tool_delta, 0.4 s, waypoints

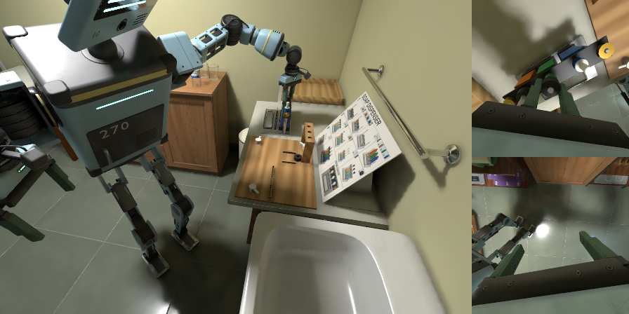R -374 360 275, 16 99 2, 8 1 -100, 110. L 263 504 1076, 0 100 -1, -83 0 -56, 33. Base. Camera 657, -1 64 77, 100 1 0

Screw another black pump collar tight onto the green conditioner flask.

R500500500 L499499510500500500497 B500500500
